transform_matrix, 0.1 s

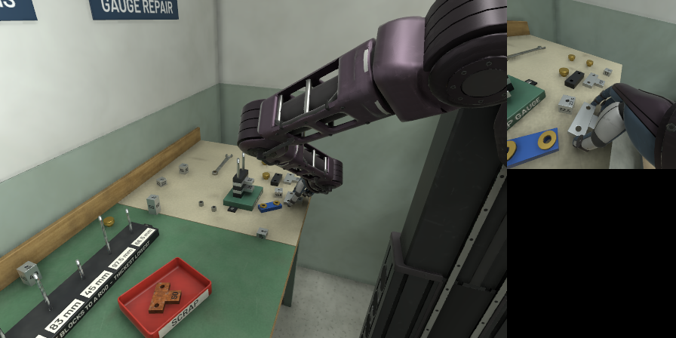R -322 -384 862, 1 -47 -88, -100 -2 0, 40, tips 13 3 104, 13 74 105, 5 36 61, -9 34 54, -18 33 49. Base. Camera 413 -270 1344, -84 -28 -47, -32 95 2
matrix: 0.014 -1.000 0.006 -0.322 -0.882 -0.015 -0.472 -0.384 0.472 0.002 -0.882 0.862; gripper: 0.040; thumb: 0.013 0.003 0.104; index: 0.013 0.074 0.105; middle: 0.005 0.036 0.061; ring: -0.009 0.034 0.054; little: -0.018 0.033 0.049
base: 0.000 0.000 0.000

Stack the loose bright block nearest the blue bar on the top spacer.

matrix: 0.014 -1.000 0.005 -0.322 -0.882 -0.015 -0.471 -0.384 0.471 0.002 -0.882 0.865; gripper: 0.024; thumb: 0.013 0.019 0.104; index: 0.014 0.058 0.104; middle: 0.005 0.036 0.058; ring: -0.009 0.034 0.052; little: -0.017 0.033 0.048
